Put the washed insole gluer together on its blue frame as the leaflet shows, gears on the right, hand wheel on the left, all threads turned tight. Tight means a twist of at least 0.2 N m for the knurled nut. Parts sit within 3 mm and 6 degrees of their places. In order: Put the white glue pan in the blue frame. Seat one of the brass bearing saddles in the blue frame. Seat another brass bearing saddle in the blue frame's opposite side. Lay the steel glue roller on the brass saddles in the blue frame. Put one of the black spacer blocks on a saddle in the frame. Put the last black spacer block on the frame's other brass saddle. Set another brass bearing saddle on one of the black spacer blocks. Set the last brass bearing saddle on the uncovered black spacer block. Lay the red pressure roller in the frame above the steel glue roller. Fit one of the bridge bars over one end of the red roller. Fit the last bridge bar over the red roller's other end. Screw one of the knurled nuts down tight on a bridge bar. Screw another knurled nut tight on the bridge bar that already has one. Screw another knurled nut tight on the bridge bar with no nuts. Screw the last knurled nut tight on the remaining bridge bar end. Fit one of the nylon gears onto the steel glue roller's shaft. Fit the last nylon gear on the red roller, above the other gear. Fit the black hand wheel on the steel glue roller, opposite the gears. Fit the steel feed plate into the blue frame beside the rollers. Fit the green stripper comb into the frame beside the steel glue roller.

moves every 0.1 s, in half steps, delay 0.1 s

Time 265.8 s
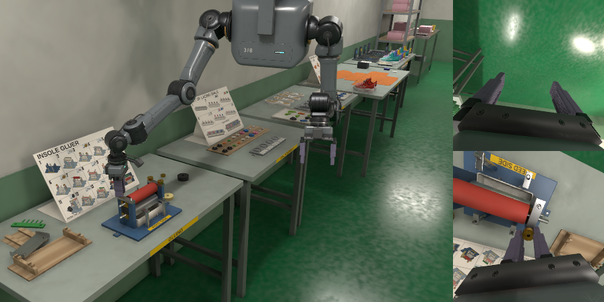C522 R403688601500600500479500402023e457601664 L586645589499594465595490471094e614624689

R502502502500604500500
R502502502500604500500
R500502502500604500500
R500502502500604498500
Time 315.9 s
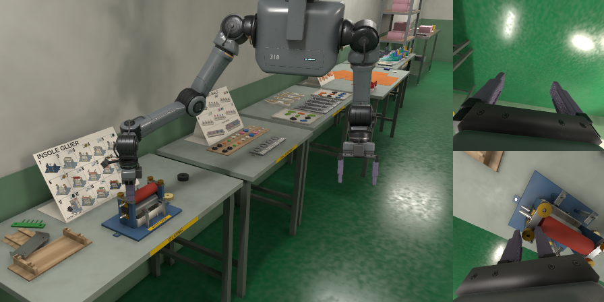C522 R415688594500600500484500599025e467610657 L611645552499594465595490472094e639624652

hold
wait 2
R500500500500546500500
R500500500500592500500e540522497
R500500500500606500500
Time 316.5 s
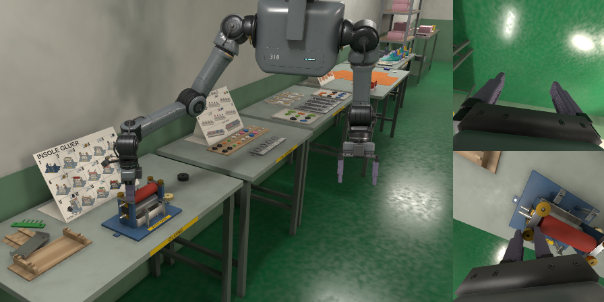C522 R415688594500600500508500600024e471612657 L611645552499594465595490472094e639624652

R500500500500608500500
R500500500498608500500
R500500500498608500500
R500500500500608500500
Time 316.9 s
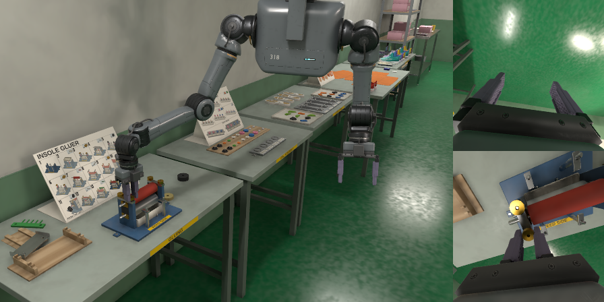C522 R415688594500600500578500562024e478615656 L611645552499594465595490472094e639624652

R500500500500608500500
R500500500498606500500
R500500500498606500500
R500500500500608500500
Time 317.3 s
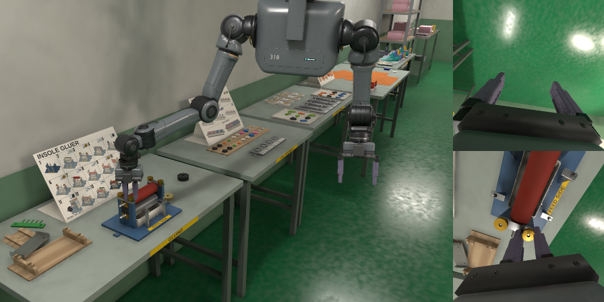C522 R415688594500600500599500485024e482616653 L611645552499594465595490472094e639624652

R500500500500606500500
R500500500500606500500
R500500500500606500500
R500500500500606500500
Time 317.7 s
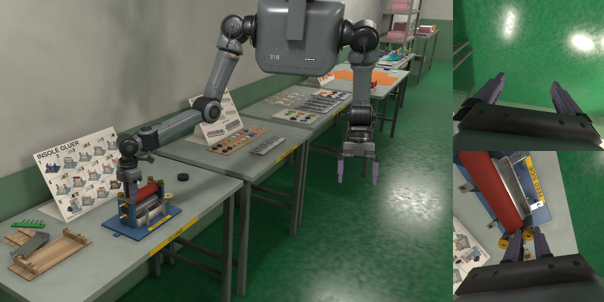C522 R415688594500600500564500424024e483615650 L611645552499594465595490472094e639624652

R500500500500606500500
R500500500498608500500
R500500500498608500500
R500500500500606500500
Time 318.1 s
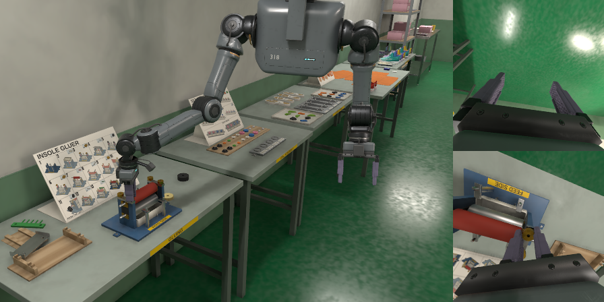C522 R415688594500600500487500401024e484613643 L611645552499594465595490472094e639624652

R500500500500606500500
R500500500500606500500
R500500500498606500500
R500500500498604500500
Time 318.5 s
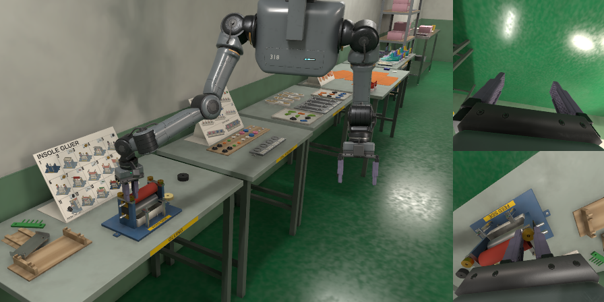C522 R415688594500600500413500450024e483606632 L611645552499594465595490472094e639624652

R500500500500606500500
R500500500500606500500
R500500500500606500500
R500500500500606500500
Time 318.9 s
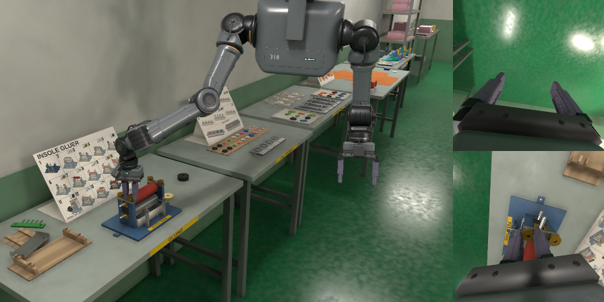C522 R415688594500600500402500520024e482601626 L611645552499594465595490472094e639624652

R500502500500606500500
R500502500500606500500
R500502500500606500500
R500502500500606500500
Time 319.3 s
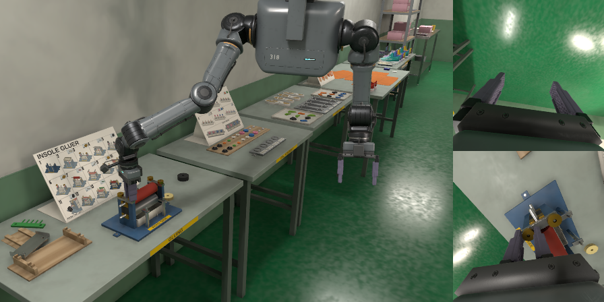C522 R415688594500600500457500590024e480594620 L611645552499594465595490472094e639624652

R500502500500606502500
R500502500498606502500
R500502500498598500512
R500502500500560500500
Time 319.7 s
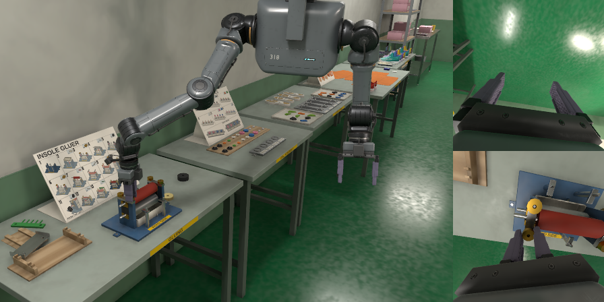C522 R415688594499600500527500596024e480590617 L611645552499594465595491472094e639624652

R500500500500520500500
hold
hold
hold
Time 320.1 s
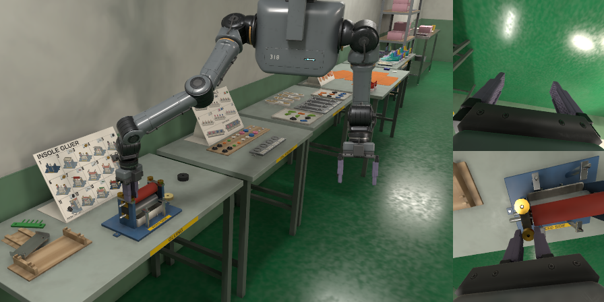C522 R415688594500600500552500586036e479588616 L611645552499594465595490472094e639624652

R498500500500492500500e503508506
R500500500500456500500
R500502502500418500500
R500500500500402500500
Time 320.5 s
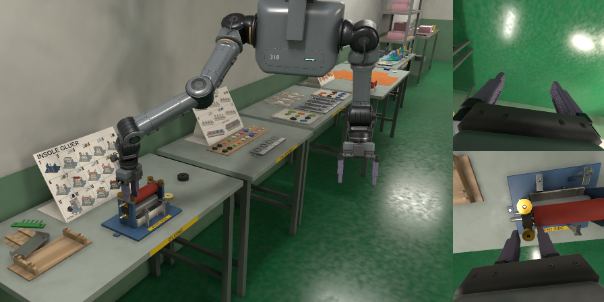C522 R415688594500600500530500595036e480591618 L611645552499594465595490472094e639624652

R500500500500398500500
R500500500500398500500
R500500500500400500500
R500500500500400500500
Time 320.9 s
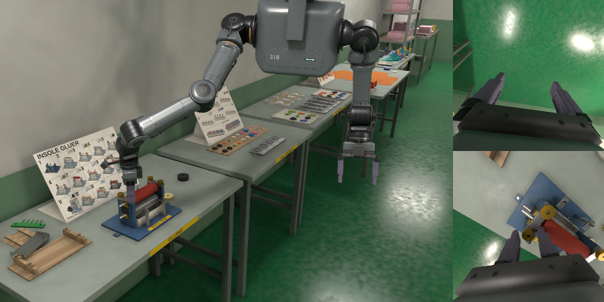C522 R415688594499600500454500589036e481595621 L611645552499594465595490472094e639624652

R500500500500398500500e504524522
R500500500500398500500
R500502500500398500500
R500502500500398500500
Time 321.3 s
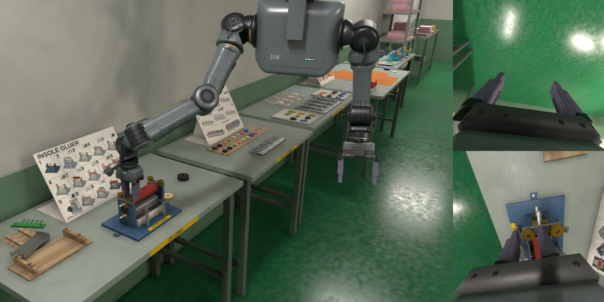C522 R415688594499600500408499540036e482599624 L611645552499594465595490472094e639624652

R500500500502400500500e502528532
R498500500500400500500
R498500500500400498500
R500500500500400498500
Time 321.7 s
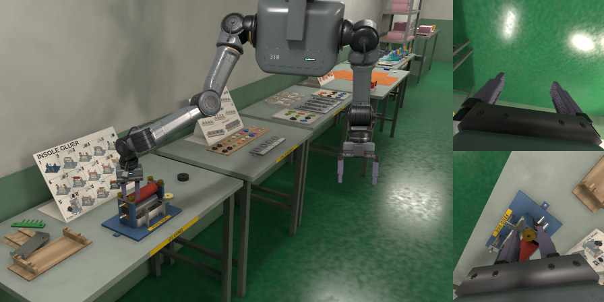C522 R415688594499600500411500454036e483606633 L611645552499594465595490472094e639624652

R500500500500398500500
R500502502500398500500
R500502500500400500500
R500500500500400500500
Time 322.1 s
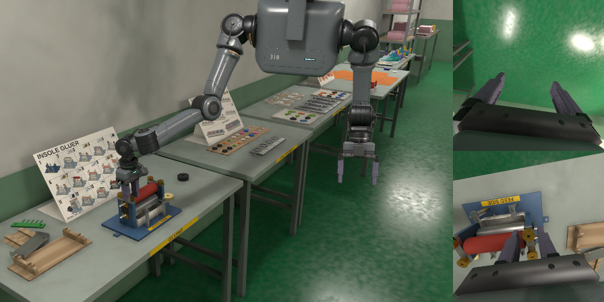C522 R415689594500600501461501408036e483610639 L611645552499594465595490472094e639624652

R500500500500400500500
R498500500500400498500
R498500500500398498500
R500500500498400500500
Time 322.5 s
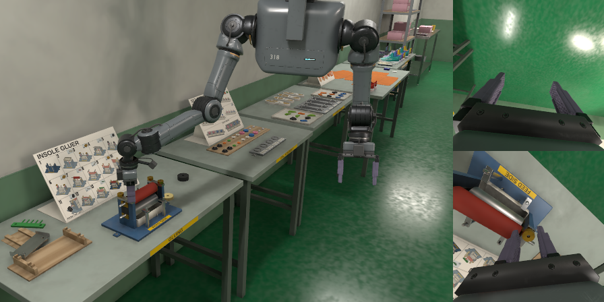C522 R415688594500600501546501411036e483615648 L611645552499594465595491472094e638624652

R502500500498400500500
R500500500500400498500
R498498500500400498500
R500500500500400500500
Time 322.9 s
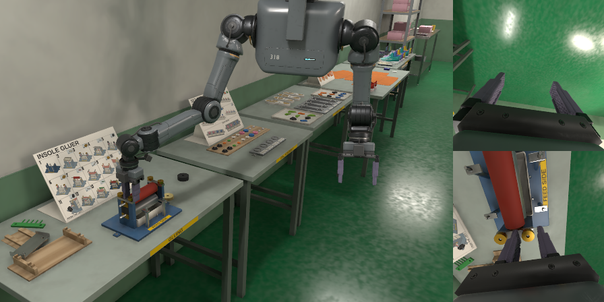C522 R415688594500600500595500470036e481616653 L611645552499594465595491472094e639624652

R500502500500398500500
R500500500500398500500
R500498500500400498500
R500500500500400498500
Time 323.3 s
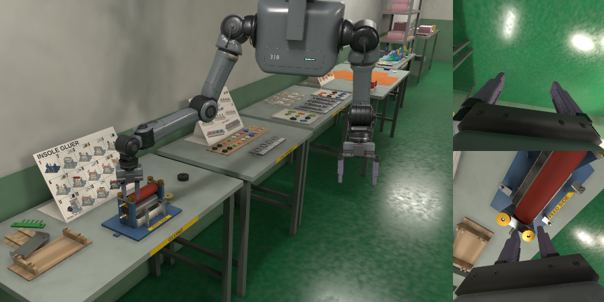C522 R415688594499600501589500546036e478615656 L611645552499594465595491472094e639624652

R498500498500400500500
R500500500500400500500
R500500500500400498500
R500500500500400498500e470484502
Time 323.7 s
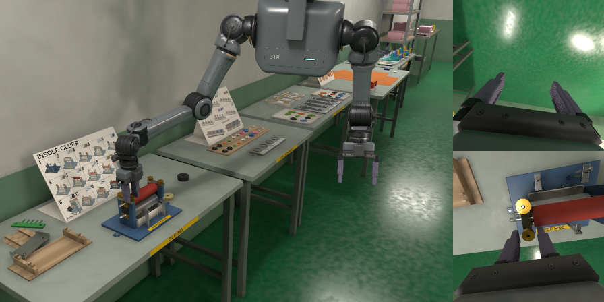C522 R415689594499600500530500595036e471612657 L611645552499594465595491472094e639624652

R500500500500406498500
R502500500500442500500
R498498500500482500500
R500500500
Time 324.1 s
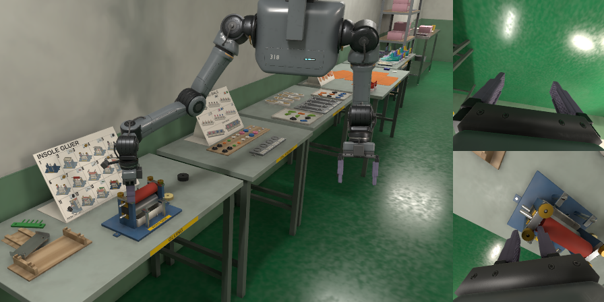C522 R415688594499600500476499597036e467610657 L611645552499594465595491472094e639624652

R500500500500502500474
hold
hold
hold
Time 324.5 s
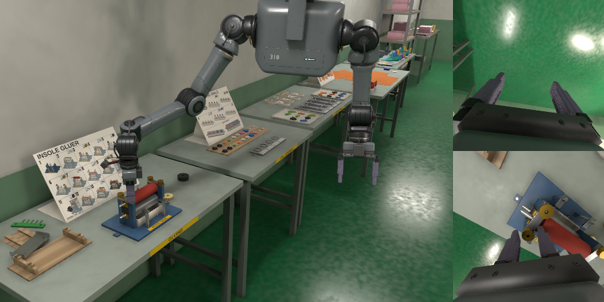C522 R415688594499600500476499597036e466610657 L611645552499594465595490472094e639624652

hold
R500500500
hold
hold
R500500500500542500500
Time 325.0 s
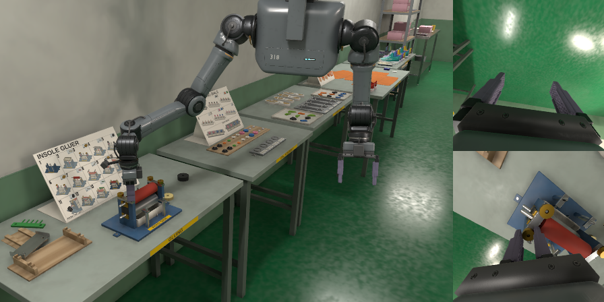C522 R415688594499600500476500597024e466610657 L611645552499594465595490472094e639624652

R500500500500586500500
R500500500500600500500
R500500500498602500500
R500500500498602500500
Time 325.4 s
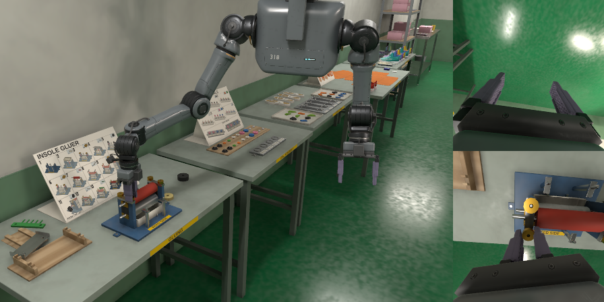C522 R415688594499600500545500589024e473613657 L611645552499594465595490472094e639624652

R500500500498602500500
R500500500500602500500
R500500500500602500500
R500500500498602500500
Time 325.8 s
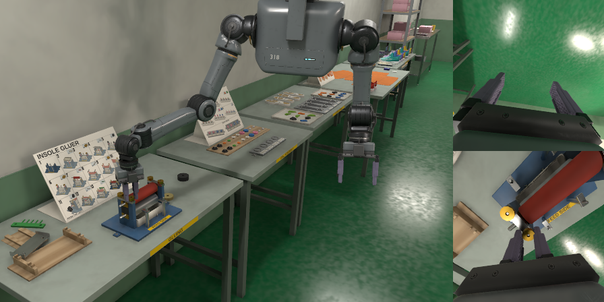C522 R415688594499600501595500532024e478615655 L611645552499594465595490472094e639624652

R500500502498602500500
R500500502500602500500
R500500502500602500500
R500500500500602500500
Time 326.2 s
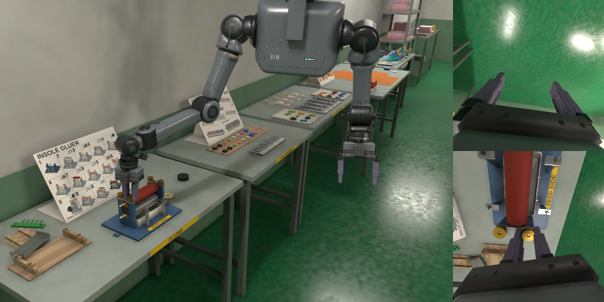C522 R415689594499600500589501455024e482616653 L611645552499594465595490472094e639624652

R500500500500600500500
R500500500500602500500e509492470
R500500500498602500500
R500500500498600500500
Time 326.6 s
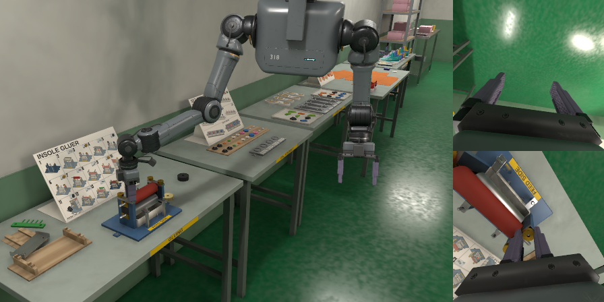C522 R415689594499600500532501405024e483615647 L611645552499594465595490472094e639624652

R500500500498602500500
R500500500500602500500
R500500500498600500500
R500500500498600500500
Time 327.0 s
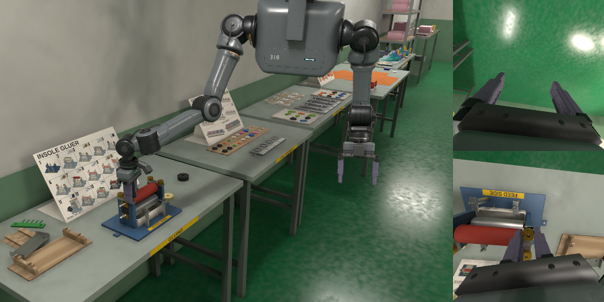C522 R415689594499600501465500406024e484612641 L611645552499594465595490472094e639624652

R500500500498600500500
R500500500498602500500
R500500500498600500500
R500500500500600500500
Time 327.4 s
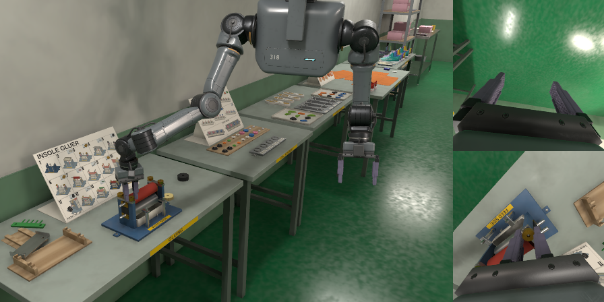C522 R415689594499600500406499467024e483605630 L611645552499594465595490472094e639624652

R500500500500600500500
R500500500498602500500
R500500500498602500500
R500500500500600500500
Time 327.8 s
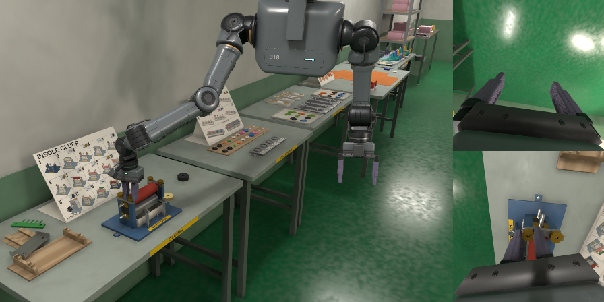C522 R415689594500600500410500543024e482599624 L611645552499594465595490472094e639624652

R500500500500600500500
R500500500500600500500
R500500500500594500500
R500498500500558500500
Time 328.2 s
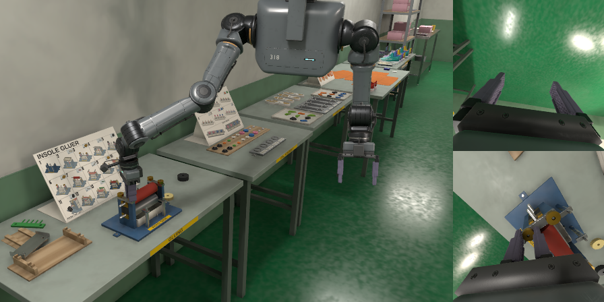C522 R415689594500600500463500593023e480594620 L611645552499594465595490472094e639624652

R500498500500522500500
hold
hold
hold
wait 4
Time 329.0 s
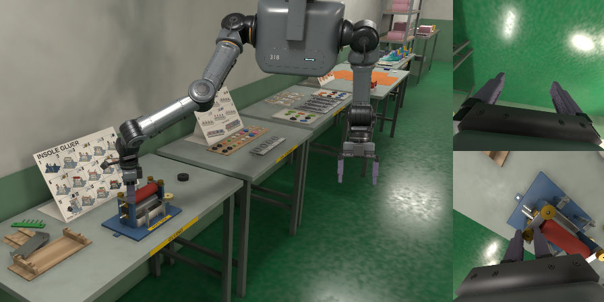C522 R415689594500600500472500596023e480593619 L611645552499594465595490472094e639624652

R498496500500540500500
R498498500500572500500e499490494
R498498500500552500500
R500498502500518500500
